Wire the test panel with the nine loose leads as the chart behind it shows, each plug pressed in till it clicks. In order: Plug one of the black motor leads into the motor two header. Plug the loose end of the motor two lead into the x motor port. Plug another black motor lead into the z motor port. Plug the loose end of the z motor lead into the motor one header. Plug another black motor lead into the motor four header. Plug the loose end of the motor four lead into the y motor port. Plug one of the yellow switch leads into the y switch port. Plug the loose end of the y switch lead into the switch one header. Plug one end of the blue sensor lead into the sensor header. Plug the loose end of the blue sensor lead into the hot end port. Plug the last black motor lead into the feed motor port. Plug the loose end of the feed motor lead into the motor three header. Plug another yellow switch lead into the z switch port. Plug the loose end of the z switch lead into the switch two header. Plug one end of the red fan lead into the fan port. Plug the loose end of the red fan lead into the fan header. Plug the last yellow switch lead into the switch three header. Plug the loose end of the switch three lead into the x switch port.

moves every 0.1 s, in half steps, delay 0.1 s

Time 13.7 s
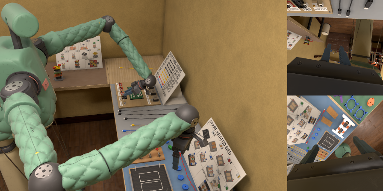C534 R539706441500600500451500413110e428664379 L468770651419558510487500401026e433661710

L497594502e533568469
L498604501
L497598499e516594479
L498570501e506582487
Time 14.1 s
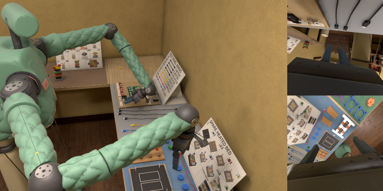C534 R539706441500600500451500413110e428664379 L468790651418557511487500401023e438673706

L495536503
hold
hold
L498498501
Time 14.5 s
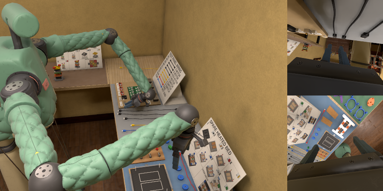C534 R539706441500600500451500413110e428664379 L468797651419557510487500401023e437682706

hold
hold
L499498503
L499498503
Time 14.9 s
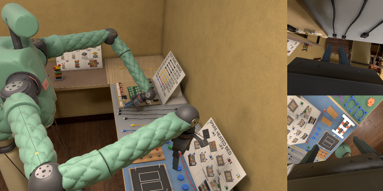C534 R539706440500600500451500413110e428664379 L468797651419557511487500401023e437682706

hold
hold
L482510506500488500503
L465524511498478501500
L451540515498472501500
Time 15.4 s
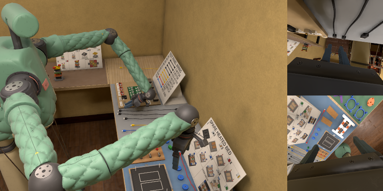C534 R539706440500600500451500413110e428664379 L467798651419557508490500401023e436683707

L453546514500474500500e455560534
L462546511500482500500e466562520
L475538505
L492518498
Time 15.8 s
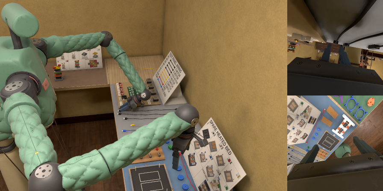C534 R539706441500600500451500413110e428664379 L458807654418557494507500400026e427692715

L496506498
L497502499499500498474
hold
hold
